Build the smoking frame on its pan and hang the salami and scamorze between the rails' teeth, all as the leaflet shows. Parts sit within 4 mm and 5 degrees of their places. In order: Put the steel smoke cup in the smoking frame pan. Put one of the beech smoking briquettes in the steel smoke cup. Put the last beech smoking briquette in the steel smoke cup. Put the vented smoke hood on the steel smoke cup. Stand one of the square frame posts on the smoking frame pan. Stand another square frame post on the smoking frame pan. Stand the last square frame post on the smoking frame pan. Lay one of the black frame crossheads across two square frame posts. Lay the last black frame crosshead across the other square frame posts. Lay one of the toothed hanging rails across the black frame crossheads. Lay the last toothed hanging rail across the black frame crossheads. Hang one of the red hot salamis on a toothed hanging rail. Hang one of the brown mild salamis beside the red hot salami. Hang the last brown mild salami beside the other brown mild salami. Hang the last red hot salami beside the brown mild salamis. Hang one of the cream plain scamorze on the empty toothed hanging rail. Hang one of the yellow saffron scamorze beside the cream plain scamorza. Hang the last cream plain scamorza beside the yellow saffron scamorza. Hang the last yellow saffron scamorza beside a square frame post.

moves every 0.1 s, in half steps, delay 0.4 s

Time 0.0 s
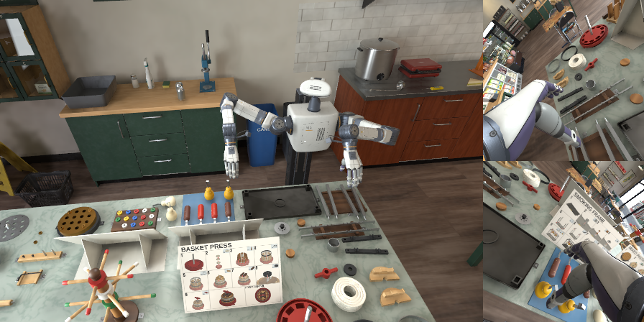C538 R486760560500600500510500401096t515488623i521606624m504606625r487607622l472604602e476711666 L624741520500600500490500599096t515512623i521394624m504394625r487393622l472396602e692721579

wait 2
Ri501500500r500489501l500498501
Ri502500500m501500500r500458494l502476507
Rm502500500r502437467l506446496
Rm502500500r503452448l507440467
Ri501500500l504464455
Rl501491467
Rl500501488
Rt500501500i500499500m500499500r500501495l501501494
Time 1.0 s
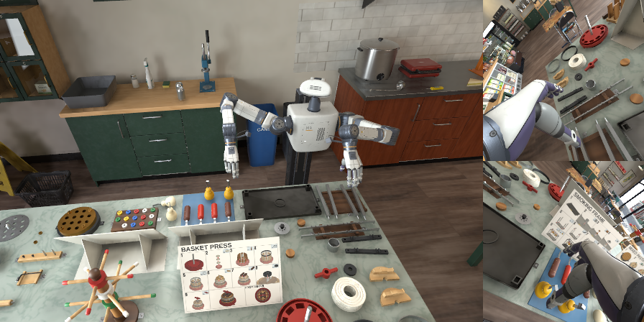C538 R486760560500600500510500401096t515488623i523605624m505606625r489548600l476559604e476711666 L624741520500600500490500599096t515512623i521394624m504394625r487393622l472396602e692721579

R513506485499496494500t500512501i500485501m500488500 L517498508498500501500
R534516463498488486500r500500497 L542494521496498500500
R557526440498482477500t500509501i500495500m500488500 L571490532493498499500
R572530425498478470500t500505500i500498500m500495500 L589486539490496498500
R578534418497476469500t500504500i500498500m500499500 L598486544490496498500
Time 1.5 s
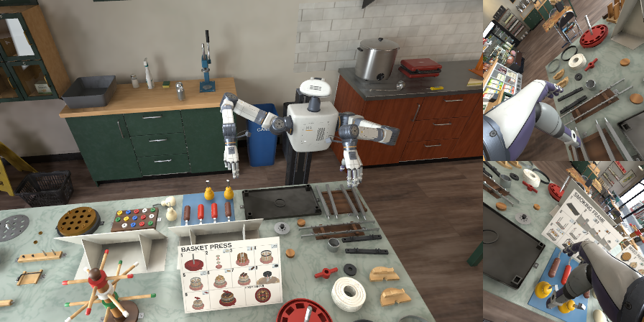C538 R486760560500600500510500401096t515489623i524603625m506605625r490540568l479539561e476711666 L624741520500600500490500599096t515512623i521394624m504394625r487393622l472396602e692721579

R579534417496474467500t500511501i500493501m500497500r500500498l500501499 L599484546490496498500e590506556
R580534419496474467500t500505500i500498500r500500499l500501500 L599486546490498498500e587504564
R582534418497476469500t500498500i500501500m500499500r500500501 L599484546490498498500
R584534417498478470500r500500501l500500501 L599486546491496500500
R586532417499478472500 L599484546491496500500
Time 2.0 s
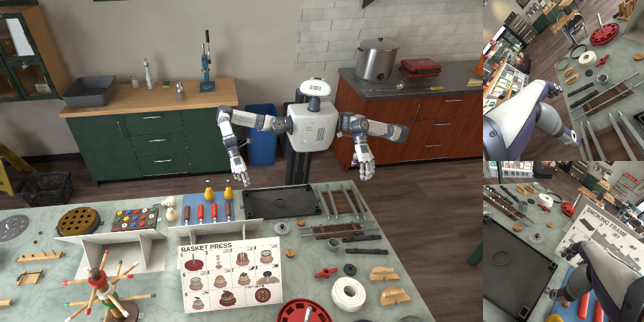C538 R502766544521598500526494404073t515503624i524590625m506592625r490540566l479539559e469724650 L643738528501600493487507599096t515512623i521394624m504394625r487393622l472396602e708723587

R586530418498478477500 L602486547490496498500
R590528421498480481500 L602484547490496498500
R593526424499484487500 L599484546490496498500
R598522429501490497500 L596486545490496498500
R602520433502496505500e564520411 L586488541491498500500e543518588
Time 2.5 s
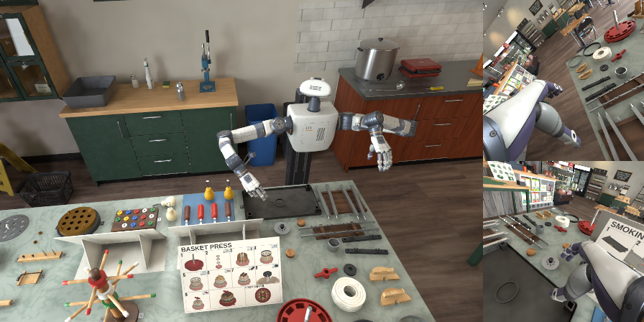C538 R523774524545589505542484411072t515503625i524590626m506590625r490540566l479539560e470752623 L666735539502599484485516597096t515512623i521394624m504394625r487393622l472396602e728726603

R606518438501500513500e562506418 L569490533493498499500e533514575
R607520440499504518500 L545492522
R608522442497508523500 L520498511
R607526440497510523500 L504500500500500500500
R608526442496510526500
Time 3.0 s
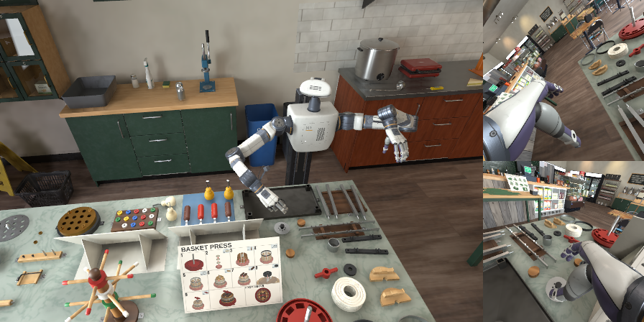C538 R546779507549587511550483415072t515503625i524590626m506590625r490540566l479539560e485767598 L689731550504597476482525595096t515512623i521394624m504394625r487393622l472396602e742731625

R608526444496512526500
R608526444495512528500
R607528444494512527500
R608530444495512528500 L500500500
R608530444495514528500
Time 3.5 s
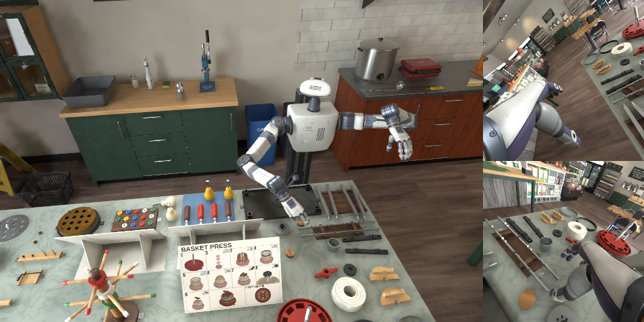C538 R572785492532594508548491412072t515503625i524590626m506590625r490540566l479539560e503767579 L693731551505597475482526595096t515512623i521394624m504394625r487393622l472396602e744732631

R607530444495512528500e637466459
R589534454494510522500e621472473
R562540468494508516500
R531534482496506511500
R509520492
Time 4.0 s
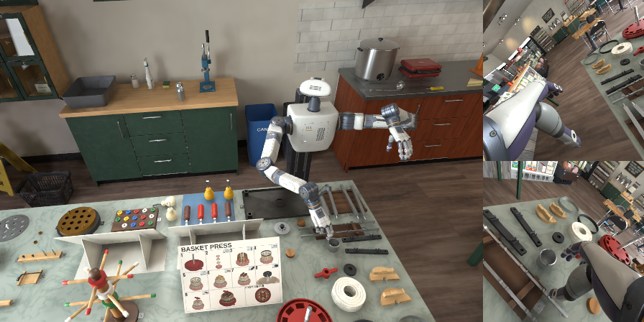C538 R598792479510599503540499408072t515503625i524590626m506590625r490540566l479539560e530762565 L693731551505597475482526595096t515512623i521394624m504394625r487393622l472396602e744732631

hold
R498502501
hold
hold
hold
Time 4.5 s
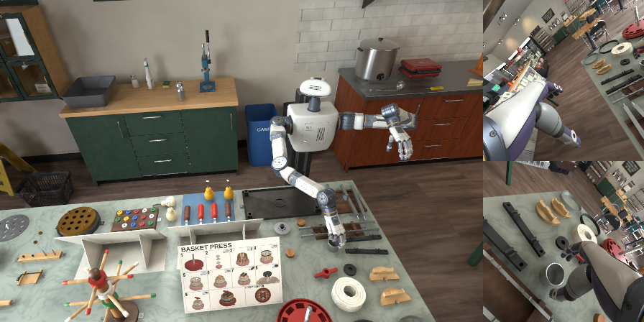C538 R609799473499600500535500406072t515503625i524590626m506590625r490540566l479539560e550758561 L693731551505597475482526595096t515512623i521394624m504394625r487393622l472396602e744732631

R499504498
R499520498501500497500
R501538497
R501546497
R502540499
R500522500
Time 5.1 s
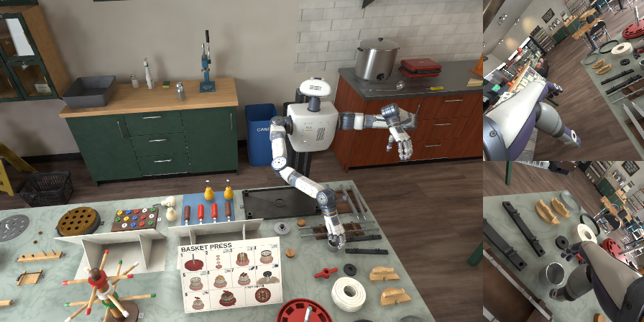C538 R608800473500600500535500406072t515503625i524590626m506590625r490540566l479539560e550758561 L693731552505597475482526595096t515512623i521394624m504394625r487393622l472396602e744732631

hold
hold
Rt500505500i500496500m500494500
Rt500511500i500490500m500488500
Ri500490500m500488500
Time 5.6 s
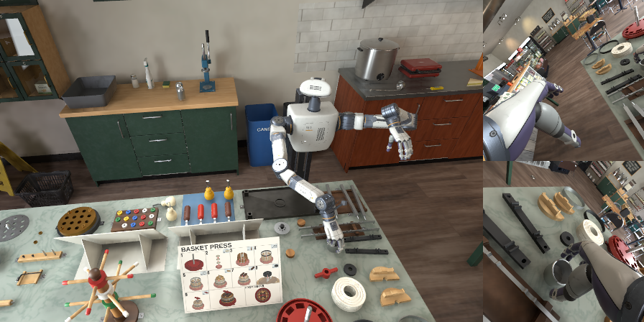C538 R609808472501600500535500406072t515503625i524590626m506590625r490540566l479539560e551762562 L693731551505597475482526595096t515512623i521394624m504394625r487393622l472396602e744732631

Rt500510500i500490500m500488500
Rt500509500i500495500m501500500
Rt500499500i500499500m500499500
Rt501512498i499494499m500493498r500500499l500500499
Rt502526495i499487498m499485496r500500497l500500497
Rt503535491i498482496m499482494
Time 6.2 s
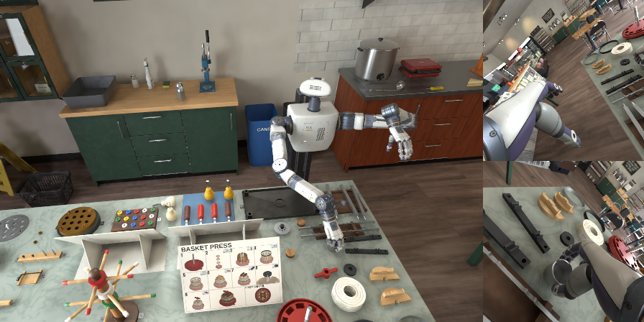C538 R609808472501600500535500406051t515513625i524579626m506578626r490540566l479539560e551762562 L693731552505597475482526595096t515512623i521394624m504394625r487393622l472396602e744732631

Rr500500497l501501497
Rt503537490i498480496m500480494r500500497
Rr500500497l501501498
Rr500500497l500500498
Rt502535490i499482496m500482494r500500497l500500498
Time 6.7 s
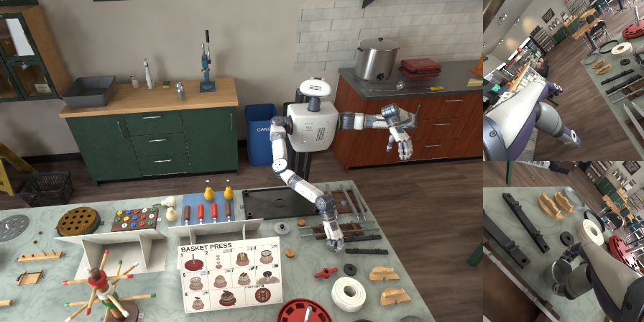C538 R608808472501600500535500406048t515514625i524578625m506577625r490540563l479539557e551763562 L693731551505597475482526595096t515512623i521394624m504394625r487393622l472396602e744732631

Rt502533491m500483495l500500498
Rt502532492i498483497m500484495r500501498l500501498
R500496500500498500500t502531493i498484497m500484496
R495474504502498499500t502530493i498485497m500485496l500501499
R488450512505496498500t502529493r499501499
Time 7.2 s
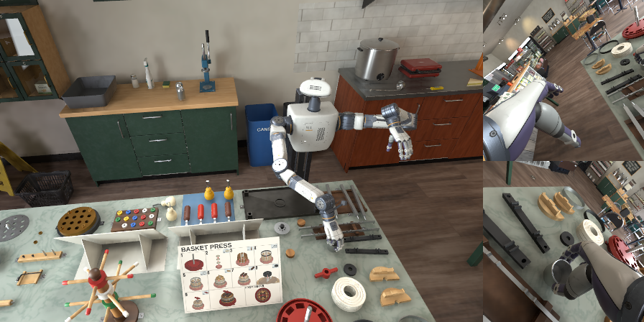C538 R608808472501600500535500406047t515514625i524577625m506576625r491540559l479540554e551762562 L693731551505597475482526595096t515512623i521394624m504394625r487393622l472396602e744732631

R468438532512492493500t502529494l500500499
R450442550519486487500t502528494r499501499
R435452566523482483500r500502499e405500513
R430460574523478483500e403504518
R429468582521476484500e406510524
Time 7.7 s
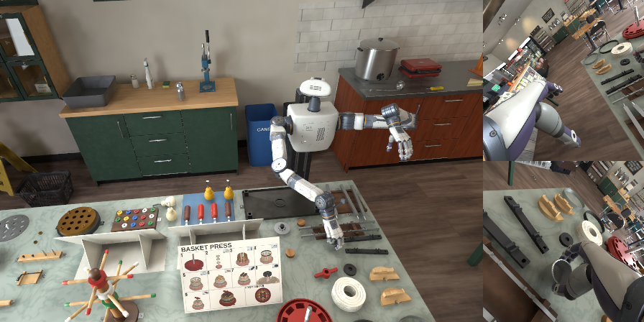C538 R608804473501600502537501407048t515514624i524577625m506576626r490541557l478542552e549761562 L694731551505597475482526595096t515512623i521394624m504394625r487393622l472396602e744732631

R433474586518472486500e408516534
R435478592514470487500
R436482594510470489500
R437486595507470490500
R437492595503470492500
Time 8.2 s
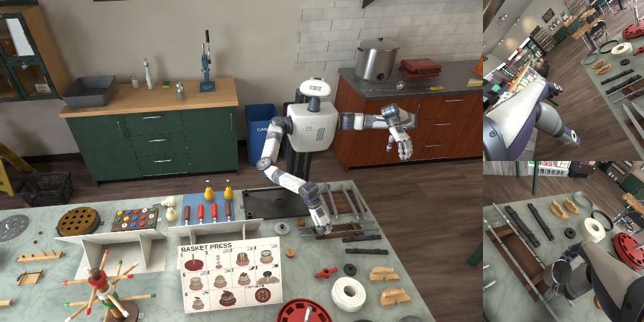C538 R594792489511598519551510414048t515514624i524577625m506576625r490543556l478542551e528762565 L693731551505597475482526595096t515512623i521394624m504394625r487393622l472396602e744732631

R438496597499472494500
R437502595496478495500
R436508594491484500500
R434514592485488505500e409492590
R434522592480494509500
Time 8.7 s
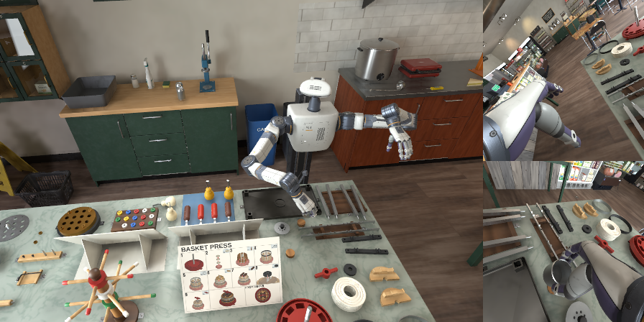C538 R579788512513595528571510430048t515514624i524577625m506576625r490543556l478542551e507766576 L693731551505597475482526595096t515512623i521394624m504394625r487393622l472396602e744732631

R433530591474500511500
R436534583475502513500
R443534573475504513500
R460538553482502510500
R477540532489502505500
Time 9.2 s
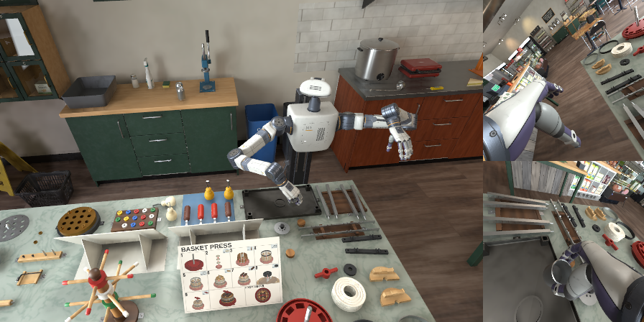C538 R563791534509598519579505439048t515514624i524577625m506576625r490543556l478542551e486766596 L693731551505597475482526595096t515512623i521394624m504394625r487393622l472396602e744732631

R490528513
R497514503500500500500
hold
hold
hold
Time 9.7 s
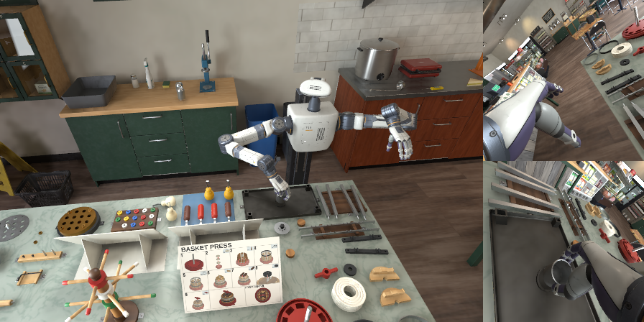C538 R551800549500600501577500437048t515514624i524577625m506576625r490543556l478542551e472757619 L693730552505597474482526595096t515512623i521394624m504394625r487393622l472396602e744732631

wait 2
R499502498503500497500
R498504496506500493500
R498508495510500489500
R498508495512500488500
R498512496
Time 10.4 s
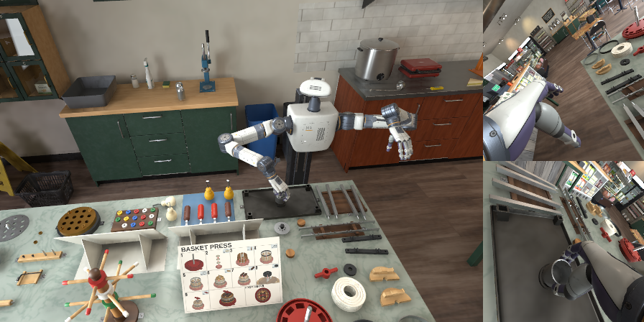C538 R550802549500600501577500437048t515514624i524577625m506576625r490543556l478542551e472757620 L693731551505597475482526595096t515512623i521394624m504394625r487393622l472396602e744732631

R499514498
R499512498
R497506497
R497502497499500503500
R497502497497500503500
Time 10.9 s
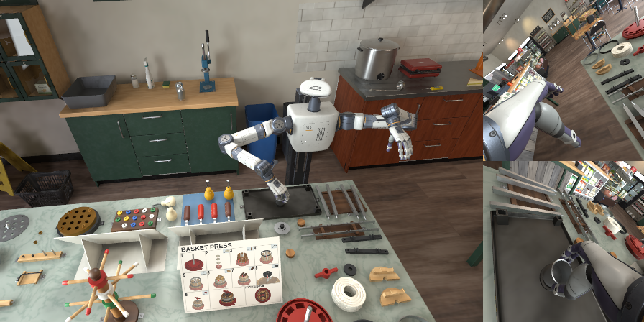C538 R550804548508599508577499437048t515514624i524577625m506576625r490543556l478542551e472758619 L693731551505597475482526595096t515512623i521394624m504394625r487393622l472396602e744732631

R500502500493500505500
R503502503491500508500t500529494i499486498
R505504507487500510500
R505504507489500509500
R504502505492500506500
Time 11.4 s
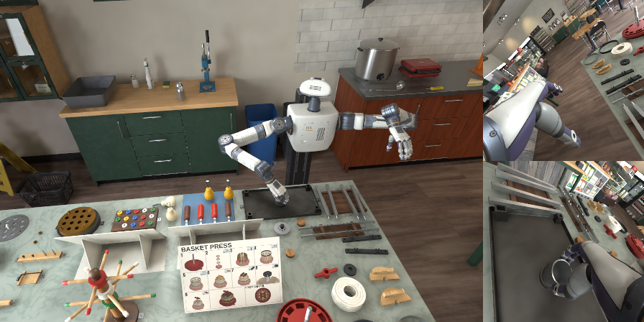C538 R549806548506600507577500437048t516514625i524577625m506576626r490543556l478542551e472759619 L693731552505597475482526595096t515512623i521394624m504394625r487393622l472396602e744732631

R503502503
hold
Rt502528494m500486496
hold
hold
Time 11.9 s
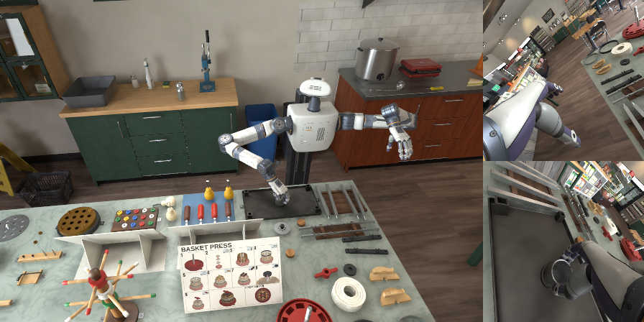C538 R550807549500600499577500437048t514514625i524577626m506576626r490543556l478542551e472758620 L693731552505597475482526595096t515512623i521394624m504394625r487393622l472396602e744732631

Rt501515498i499493499m500493498
Rt499500500i499500500m499500500
Rt500498500i500502500m500502500
Rt500496500i500504500m500504500
Rt501492500i500510500m500510500r500499502l500499501
Rt501492500i500510500m500510500r500497503l501497503
Rt501496500i500506500r500498506l501498505
Rr500499504
Rt500501500l500500502
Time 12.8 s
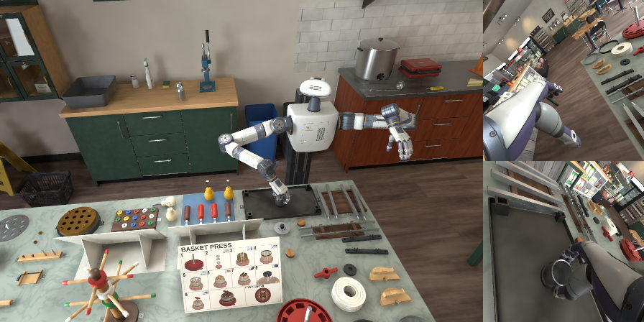C538 R550807549500600499577500437056t514510624i524580626m506580626r490543556l478542551e472758620 L693731552505597475482526595096t515512623i521394624m504394625r487393622l472396602e744732631

Rt500501500r500500502l500500502
R500492500
R500478500r500500502
R500456496500504500500r500500502l500500502
R500438489500510500500r500500502
R502430471500518500500r500500502
